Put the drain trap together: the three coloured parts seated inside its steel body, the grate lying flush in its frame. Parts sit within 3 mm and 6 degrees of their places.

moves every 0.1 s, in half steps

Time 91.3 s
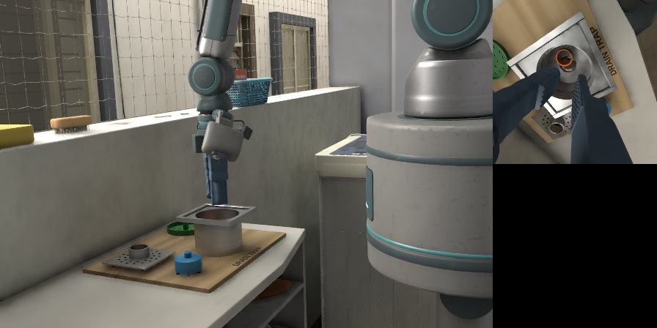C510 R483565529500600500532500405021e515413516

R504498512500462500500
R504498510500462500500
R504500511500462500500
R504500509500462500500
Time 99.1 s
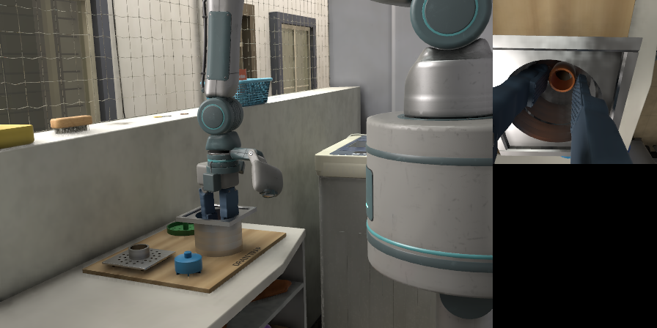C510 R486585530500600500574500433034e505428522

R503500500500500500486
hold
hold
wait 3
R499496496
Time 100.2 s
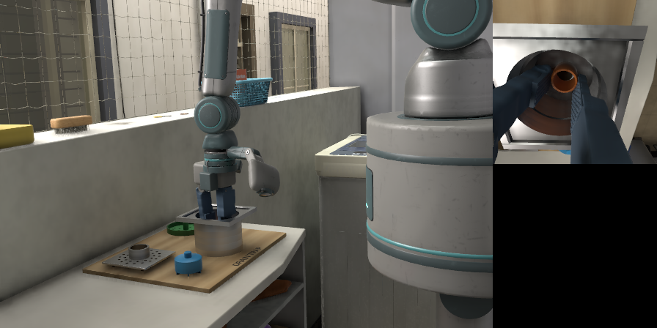C510 R484584528500600500574500433031e505428520

R495508494
R497514497
R501514499
R501508499
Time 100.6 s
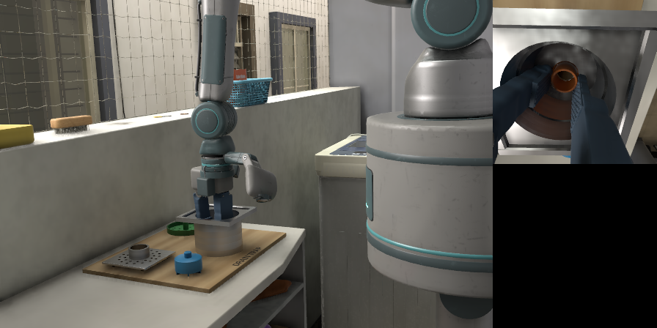C510 R483587528500600500574500433031e503430520

hold
R501502499
hold
R501498499
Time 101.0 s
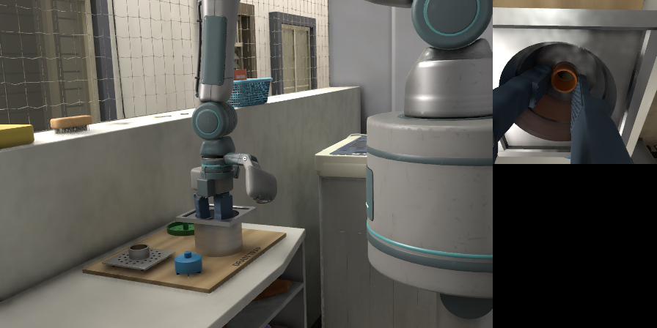C510 R483587528500600500574500433031e503430520

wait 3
R501498499500500500510
R501498499500500500504
R501496499
R503476500
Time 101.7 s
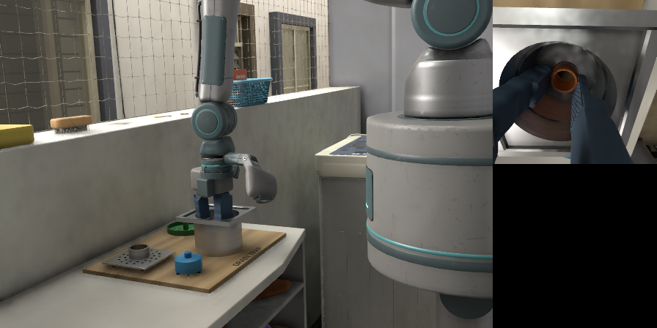C510 R483587528500600500574500433031e503430520

R504446499
R503414497500504500500
R500400494500510500507
R492418477500520500500
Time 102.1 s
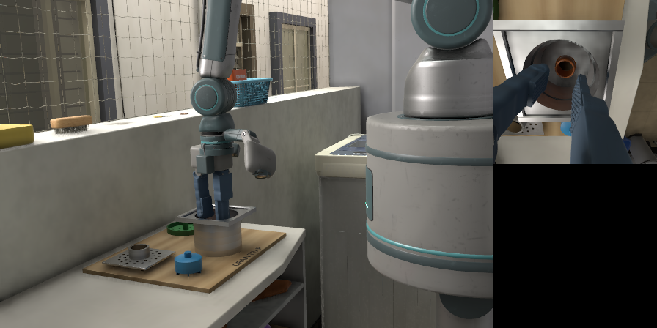C510 R483573527500600500572500431035e510418517

R484448452500532500500
R476478433500538500500
R472494424500540500500
R472502423500540500500
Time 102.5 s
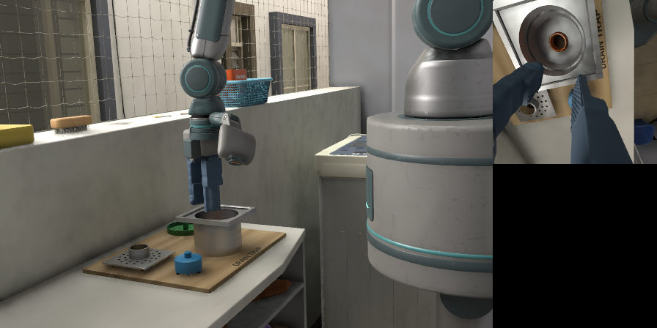C510 R478566516500600500553500415042e511413507

R473502422500540500500
R475506423499540502500
R476514426499538502500
R479532439497526501500
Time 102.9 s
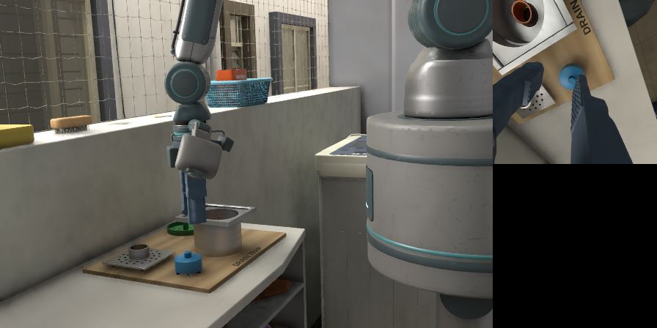C510 R473568500500600501528501404042e508416496

R485548456498512499500
R493538478
R500516492500500502500
hold
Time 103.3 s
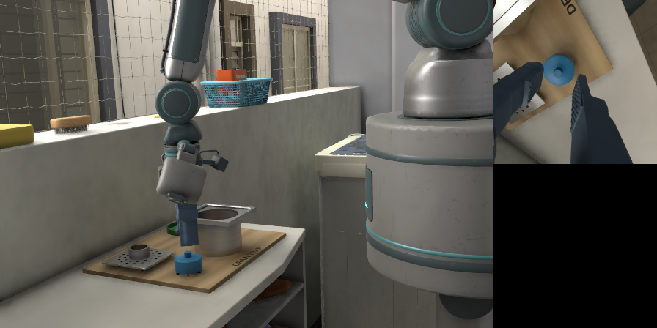C510 R470575494500600500522500402042e503422492

hold
hold
hold
R502498502
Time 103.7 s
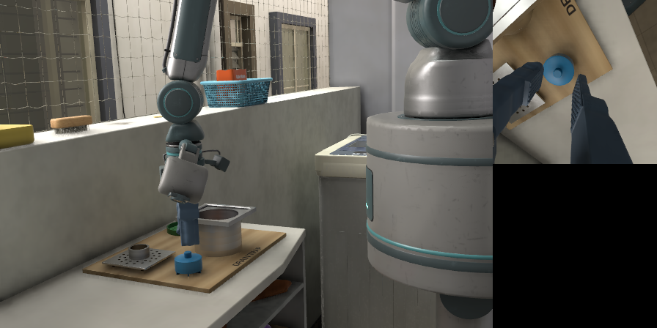C510 R470575494500600500522500403042e503422492

R501498504
hold
hold
hold
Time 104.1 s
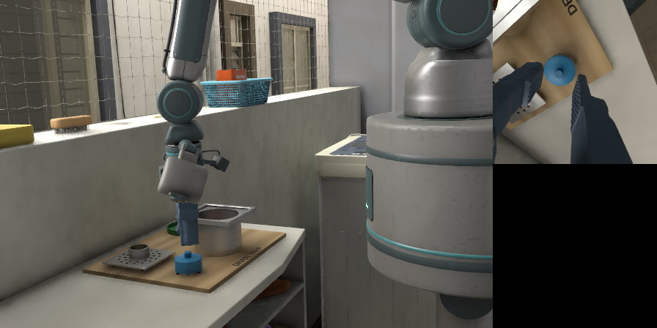C510 R470575494500600500522500403042e503422492

R502522500
R500544500
R500550500
R500534500
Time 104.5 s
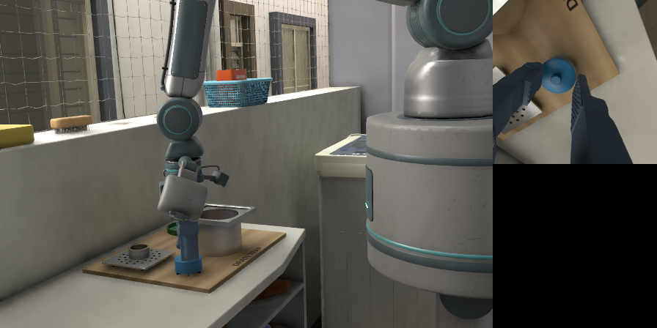C510 R469583494500600500522500403042e499428492

R504516499
R506504499
R504502501500500500480
hold
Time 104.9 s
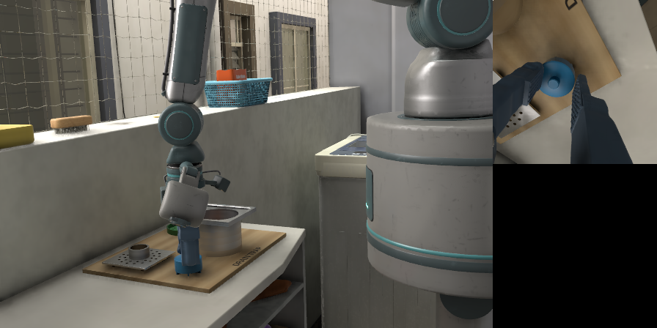C510 R470585494500600501522501402042e498430492

hold
hold
hold
hold
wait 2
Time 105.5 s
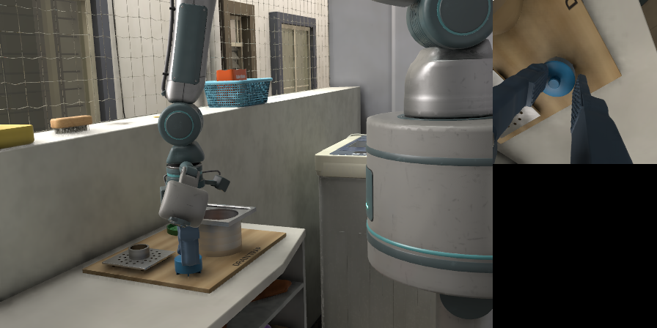C510 R470585494500600500522501403032e498430492

hold
hold
hold
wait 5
R504470501
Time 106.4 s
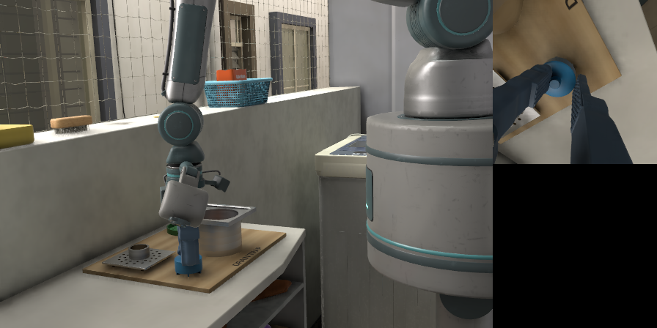C510 R470585494500600500522500403031e498430492

R505438505
R507406516
R514398530498500500500
R524414559
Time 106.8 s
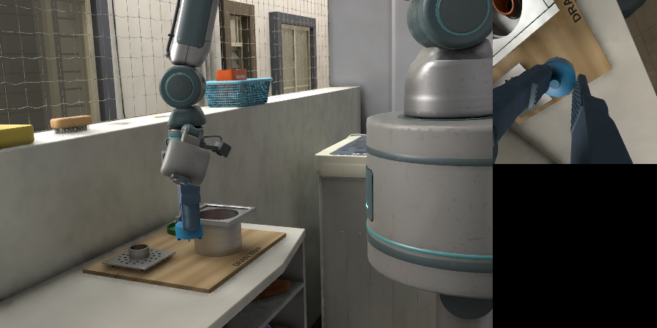C510 R472566498499600499522500403031e507416494

R536442584
R542474604
R544494608498502498500
R540504595
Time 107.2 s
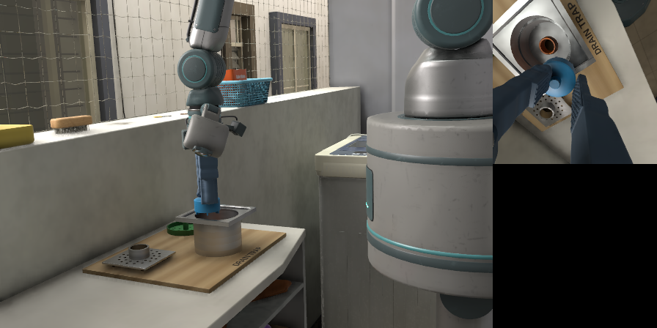C510 R480562518500600498522498402031e514410507

R531502574
R520500541
hold
hold
